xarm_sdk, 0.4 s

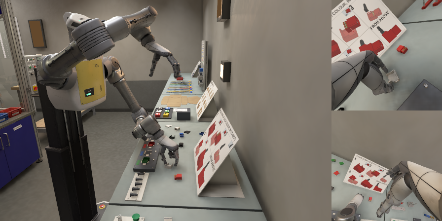R 541 -25 1334, 0 0 -100, 100 0 0, 104, tips 9 -10 133, 25 112 135, 7 113 135, -11 113 131. L 556 -10 869, 3 0 -100, -100 4 -3, 24, tips 14 -22 134, 16 -80 136, 7 -47 80, -11 -43 71. Base. Camera 878 -979 1475, -31 90 -30, 95 32 -3
right.set_servo_cartesian([540.9, -24.8, 1334.3, -179.9, 0.0, 90.0])
right.set_gripper_position(850)
right.move_thumb(8.8, -10.0, 133.1)
right.move_index(24.9, 112.2, 134.9)
right.move_middle(6.5, 112.7, 135.3)
right.move_ring(-11.4, 113.1, 131.4)
left.set_servo_cartesian([556.4, -10.3, 868.9, -178.3, 0.0, -92.3])
left.set_gripper_position(200)
left.move_thumb(13.9, -22.5, 134.2)
left.move_index(16.2, -79.6, 135.8)
left.move_middle(6.7, -46.6, 79.9)
left.move_ring(-10.7, -43.2, 71.0)
base.move(0.0, 0.0, 0.0)

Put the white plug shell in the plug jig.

right.set_servo_cartesian([540.9, -25.0, 1334.3, -179.9, 0.1, 90.0])
left.set_servo_cartesian([556.6, -10.2, 869.0, -178.3, 0.0, -92.3])
left.set_gripper_position(106)
left.move_thumb(15.4, -29.8, 134.2)
left.move_index(16.3, -69.2, 135.8)
left.move_middle(6.6, -46.7, 80.1)
left.move_ring(-10.7, -43.2, 71.1)
